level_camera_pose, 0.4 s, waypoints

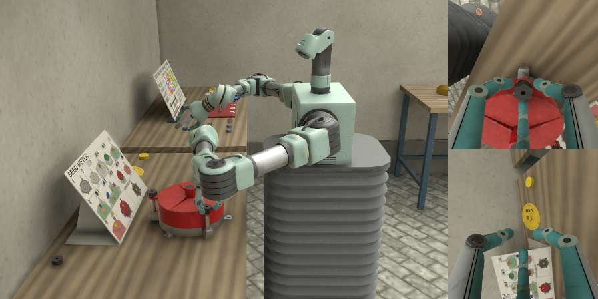R -206 609 1855, -78 58 25, 32 71 -63, 38, tips 0 -27 147, 23 14 146, -23 13 146. L -79 727 1336, 0 100 0, -46 0 -89, 41, tips 0 28 146, 25 -14 146, -25 -14 147. Base. Camera 844, -1 37 93, 100 3 0
R449652714422558525532571437038t500500500i500500500m500500500 L480682584500600500454500411041t500500500i500500500m500500500 B500500500

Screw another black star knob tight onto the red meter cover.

R449652714422558525532571437037t500500499 L480682584500600500551500414041i499500500m501500500
